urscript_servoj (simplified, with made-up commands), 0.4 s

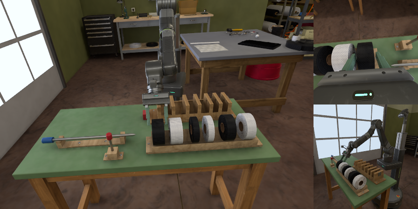R joints -11 45 75 5 23 -7, 746 79 121, 58 15 -80, 25 -97 0, 61. Torso joints 409. Base. Camera 1356 231 580, -83 -21 -51, -21 98 -5
servoj([-0.1976, 0.7861, 1.3106, 0.0847, 0.3993, -0.1220])
rq_move(115)
set_torso([0.409])
set_base([0.000, 0.000, 0.0000])

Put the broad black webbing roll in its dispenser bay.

servoj([-0.1979, 0.7911, 1.3083, 0.0848, 0.3965, -0.1222])
rq_move(156)
